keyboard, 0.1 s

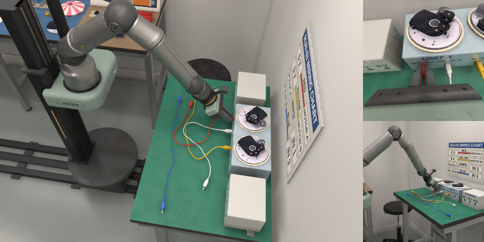R 200 992 784, 67 73 -11, -16 0 -99, 12. Camera 1042, 0 79 61, 100 0 0

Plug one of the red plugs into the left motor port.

> a2 x12
